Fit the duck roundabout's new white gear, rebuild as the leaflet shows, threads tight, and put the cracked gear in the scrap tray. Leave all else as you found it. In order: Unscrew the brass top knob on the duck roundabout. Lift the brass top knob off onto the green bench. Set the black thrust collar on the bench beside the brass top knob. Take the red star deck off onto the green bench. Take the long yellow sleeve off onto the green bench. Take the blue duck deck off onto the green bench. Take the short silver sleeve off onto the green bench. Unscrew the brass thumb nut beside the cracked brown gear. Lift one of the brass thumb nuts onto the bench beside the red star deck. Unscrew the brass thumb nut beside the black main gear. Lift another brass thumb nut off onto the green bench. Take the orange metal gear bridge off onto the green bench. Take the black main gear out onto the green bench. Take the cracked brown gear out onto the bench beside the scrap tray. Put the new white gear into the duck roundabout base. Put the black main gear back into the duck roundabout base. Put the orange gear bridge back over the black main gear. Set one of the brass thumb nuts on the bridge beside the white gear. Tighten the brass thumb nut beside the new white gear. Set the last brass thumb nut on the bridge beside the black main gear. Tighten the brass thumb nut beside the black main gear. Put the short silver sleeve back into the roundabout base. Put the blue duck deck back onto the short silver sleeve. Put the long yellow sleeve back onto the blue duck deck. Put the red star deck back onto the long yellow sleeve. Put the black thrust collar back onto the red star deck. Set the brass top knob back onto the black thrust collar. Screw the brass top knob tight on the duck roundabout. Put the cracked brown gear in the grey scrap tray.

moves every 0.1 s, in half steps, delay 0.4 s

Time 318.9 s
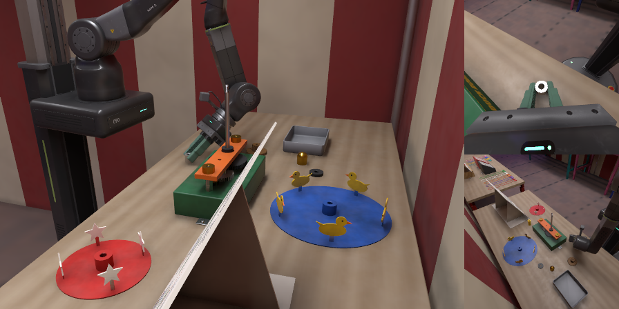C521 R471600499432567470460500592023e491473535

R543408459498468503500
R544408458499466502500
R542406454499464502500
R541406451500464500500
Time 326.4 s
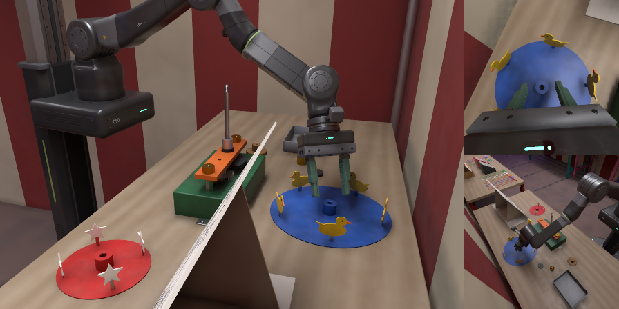C521 R553593428507588454401500485056e489492504

R499520502
hold
R499498502
hold
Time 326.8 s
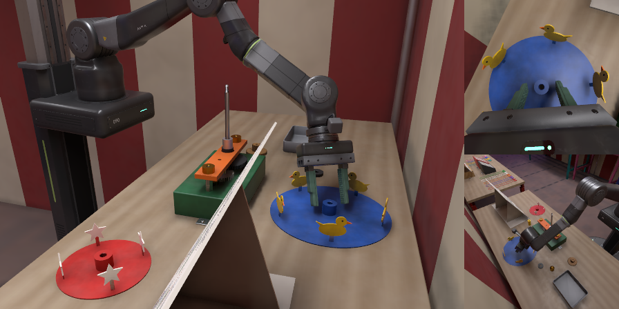C521 R553601429507588454401500485056e490497504

R497500500500500500460
R497498500500500500460
R499498502498500499460
R500498500498500499460
R499498502500498500468
hold
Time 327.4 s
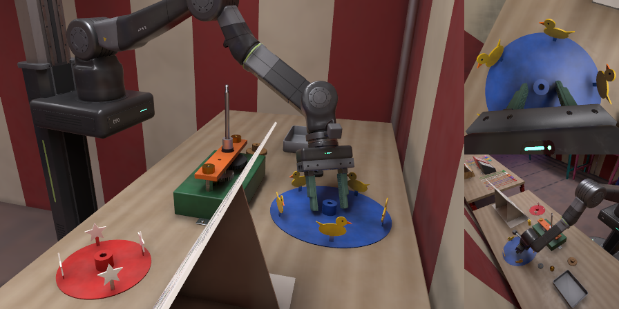C521 R553602429507588454401500485056e490497503

hold
R499492502500500500500
R498484499
R497466500
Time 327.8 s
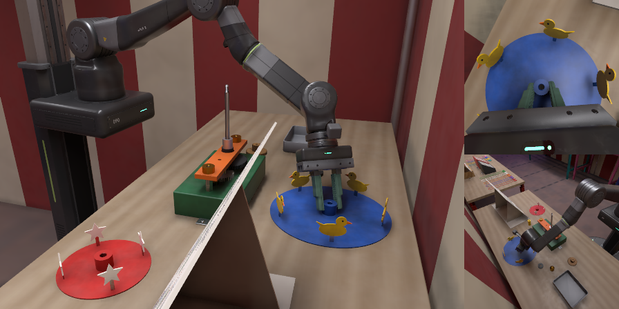C521 R553602429507588454401500485028e490497503

R495448504500502500500
R485422514503508500500
R475406521504512501500
R468396526507516500500
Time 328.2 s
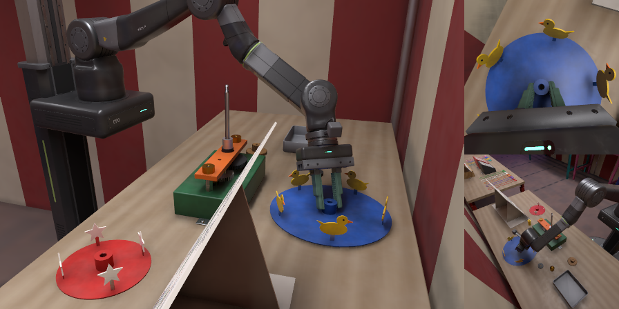C521 R552599428507588454401500484028e489495504

R465398531509516502500
R463398530507516500500
R463398530507518500500
R463396530508518499500
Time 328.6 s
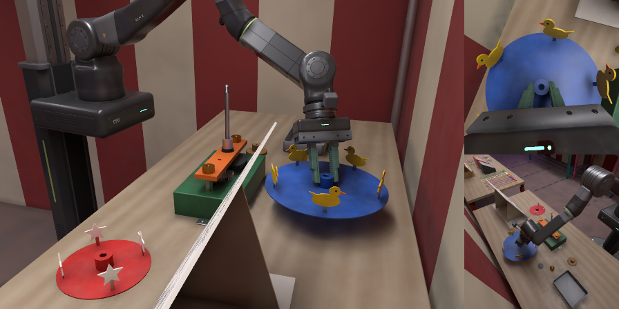C521 R548582432503590456400500492028e485480507

R465396531508518499500
R463396530507518500500
R463398530507518500500
R459400532507518500500
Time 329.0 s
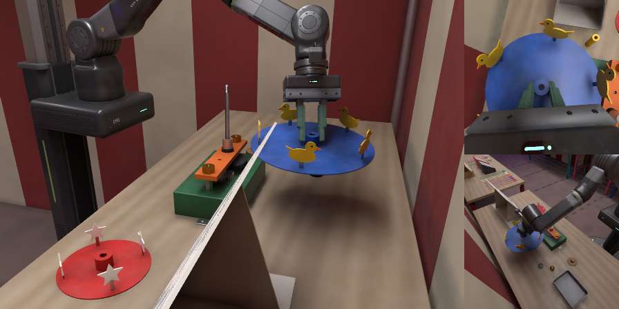C521 R540561438499592462400501505028e477464511

R451406536506518499500
R437428545497518500500
R422452552490518503500
R411478556484516505500
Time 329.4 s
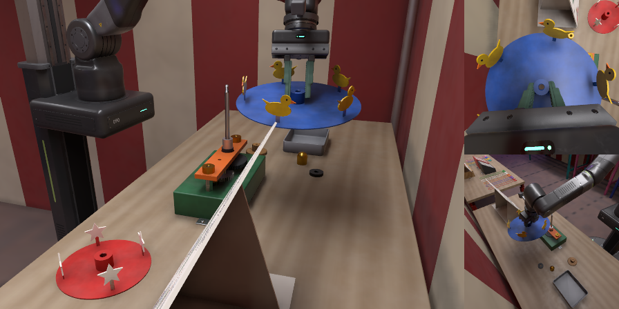C521 R532540444494594467402500518028e468451516

R407496551482512507500
R409514539485504506500
R415522524489496504500
R437530511
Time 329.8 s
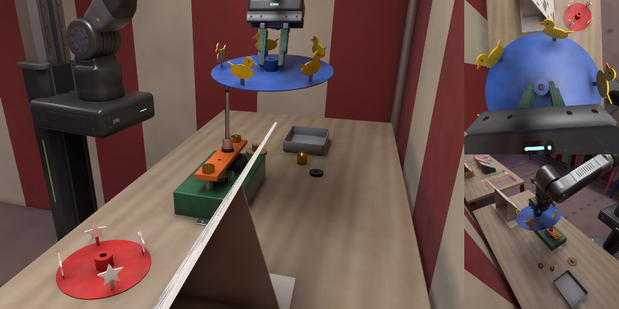C521 R517530454489592463405501531028e456438525

R464530505499496502500
R486520502
R495504504
hold
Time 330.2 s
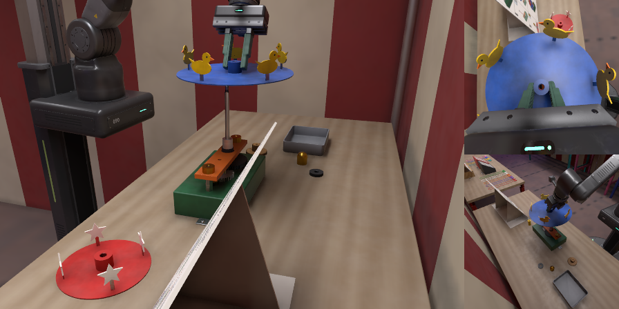C521 R500534459486588455405500530028e447431530

hold
R499498502
R500500500
R500510500
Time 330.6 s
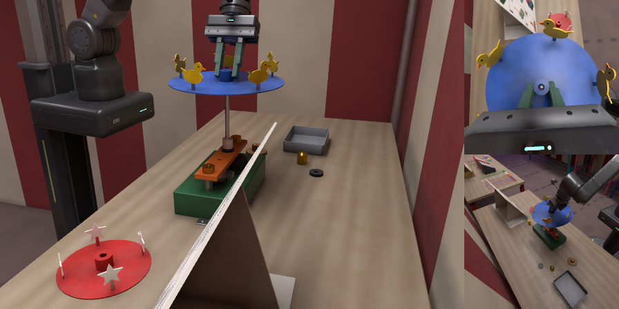C521 R498537460486588455404500529028e447431530

R499522502
R498530503
R499536502498500499500
R499554502
R499570502
